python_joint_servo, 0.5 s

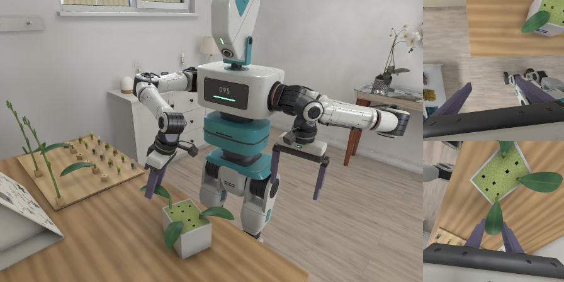R joints 97 -2 -101 65 -91 96 -44, 524 -19 179, 10 -29 -95, 94 34 0, 44. L joints 127 93 -113 136 -81 101 -136, 278 361 217, 0 0 -100, 0 -100 0, 128. Torso joints 398. Base. Camera 1013 563 713, -73 -52 -43, -59 81 2
right.servo_j([1.698, -0.043, -1.763, 1.129, -1.587, 1.676, -0.768])
right.gripper.move(0.044)
left.servo_j([2.209, 1.630, -1.964, 2.382, -1.417, 1.764, -2.368])
left.gripper.move(0.128)
torso.move(0.398)
base.move(0.000, 0.000, 0.000)

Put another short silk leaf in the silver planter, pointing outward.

right.servo_j([1.687, -0.054, -1.768, 1.129, -1.602, 1.652, -0.807])
right.gripper.move(0.041)
left.servo_j([2.209, 1.632, -1.964, 2.382, -1.417, 1.764, -2.369])
